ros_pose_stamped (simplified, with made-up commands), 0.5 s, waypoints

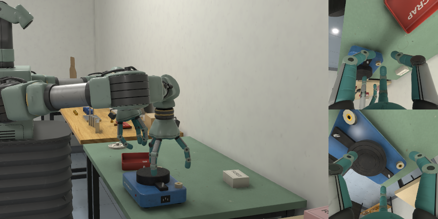R 493 -210 109, 1 0 -100, 30 -96 0, 127, tips 0 -72 146, 62 36 146, -62 36 147. L 462 13 132, 28 -13 -95, 46 89 2, 42, tips 0 29 146, 25 -14 147, -25 -15 147. Base. Camera 114 -1424 489, 29 94 -16, 96 -30 0
right_pose: {position: {x: 0.4932, y: -0.2098, z: 0.1091}, orientation: {x: 0.989, y: 0.150, z: 0.004, w: 0.000}}
right_gripper: {position: 0.1271}
right_thumb: {thumb_x: 0.0000, thumb_y: -0.0717, thumb_z: 0.1462}
right_index: {index_x: 0.0622, index_y: 0.0357, index_z: 0.1465}
right_middle: {middle_x: -0.0616, middle_y: 0.0358, middle_z: 0.1465}
left_pose: {position: {x: 0.4616, y: 0.0128, z: 0.1316}, orientation: {x: 0.237, y: 0.959, z: -0.030, w: 0.154}}
left_gripper: {position: 0.0419}
left_thumb: {thumb_x: 0.0000, thumb_y: 0.0289, thumb_z: 0.1465}
left_index: {index_x: 0.0251, index_y: -0.0145, index_z: 0.1466}
left_middle: {middle_x: -0.0251, middle_y: -0.0145, middle_z: 0.1468}
base: {forward: 0.0000, left: 0.0000, turn_left: 0.000}

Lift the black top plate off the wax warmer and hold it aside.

right_pose: {position: {x: 0.4671, y: -0.1740, z: 0.1056}, orientation: {x: 0.960, y: 0.281, z: 0.004, w: 0.000}}
right_gripper: {position: 0.1277}
right_thumb: {thumb_x: 0.0000, thumb_y: -0.0720, thumb_z: 0.1461}
right_index: {index_x: 0.0628, index_y: 0.0356, index_z: 0.1461}
right_middle: {middle_x: -0.0619, middle_y: 0.0359, middle_z: 0.1463}
left_pose: {position: {x: 0.4537, y: 0.0257, z: 0.1345}, orientation: {x: 0.210, y: 0.962, z: -0.039, w: 0.171}}
left_gripper: {position: 0.0417}
left_thumb: {thumb_x: 0.0000, thumb_y: 0.0283, thumb_z: 0.1468}
left_index: {index_x: 0.0253, index_y: -0.0141, index_z: 0.1465}
left_middle: {middle_x: -0.0252, middle_y: -0.0145, middle_z: 0.1468}
